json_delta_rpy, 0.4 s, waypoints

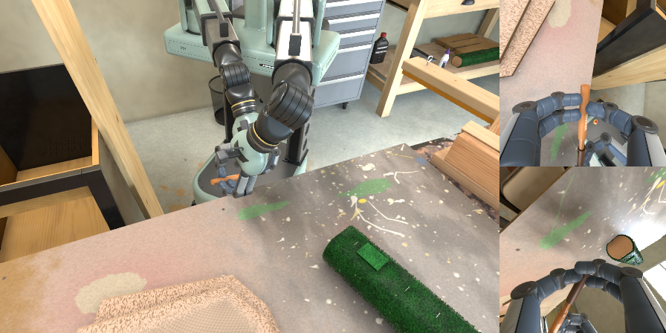R 574 294 107, 48 53 -70, -35 85 40, 0, tips 0 -9 129, 12 -2 127, -12 9 131. L 676 242 154, 12 -51 -85, -54 -75 38, 4, tips 0 12 129, 12 -9 131, -12 -9 131. Camera 1084 498 657, -65 -31 -69, -42 91 0

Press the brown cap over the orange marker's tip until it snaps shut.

{"right": {"position": {"x": 7.6, "y": -3.7, "z": 3.0}, "thumb": {"thumb_x": 0.0, "thumb_y": 16.0, "thumb_z": -13.0}, "index": {"index_x": 0.0, "index_y": -6.6, "index_z": -5.1}, "middle": {"middle_x": 0.0, "middle_y": -18.4, "middle_z": -10.5}}, "left": {"position": {"x": -8.3, "y": 4.5, "z": -3.5}, "rotation": {"roll": 0.0, "pitch": -0.1, "yaw": -0.1}, "grip": 0.00, "thumb": {"thumb_x": 0.0, "thumb_y": -16.6, "thumb_z": -13.0}, "index": {"index_x": 0.0, "index_y": 13.3, "index_z": -7.6}, "middle": {"middle_x": 0.0, "middle_y": 13.3, "middle_z": -7.6}}}
